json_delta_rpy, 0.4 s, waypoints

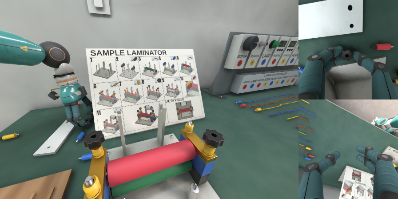R 383 -385 230, 1 1 -100, -70 71 0, 36, tips 0 -27 145, 12 26 147, -12 26 147. L 522 242 21, -1 -15 -99, 100 -3 0, 21, tips 0 19 145, 12 -20 147, -12 -18 146. Base. Head 0 26. Camera 200 0 266, 90 0 -44, 0 -100 0

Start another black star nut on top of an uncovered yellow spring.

{"right": {"position": {"x": -33.6, "y": 0.0, "z": 14.1}, "rotation": {"roll": 0.0, "pitch": -0.1, "yaw": -11.7}, "grip": 0.30, "thumb": {"thumb_x": 0.0, "thumb_y": -0.7, "thumb_z": 0.0}, "index": {"index_x": 0.0, "index_y": 1.3, "index_z": 0.0}, "middle": {"middle_x": 0.0, "middle_y": 1.3, "middle_z": 0.0}}, "left": {"position": {"x": -26.5, "y": 28.2, "z": 40.7}, "rotation": {"roll": 1.6, "pitch": -0.1, "yaw": 9.2}, "grip": 0.04, "thumb": {"thumb_x": 0.0, "thumb_y": -15.5, "thumb_z": -5.8}, "index": {"index_x": 0.0, "index_y": 13.3, "index_z": -4.4}, "middle": {"middle_x": 0.0, "middle_y": 10.6, "middle_z": -3.9}}, "base": {"forward": 0.1, "left": -0.1, "turn_left": 0.0}, "head": {"pan": -0.1, "tilt": 0.0}}
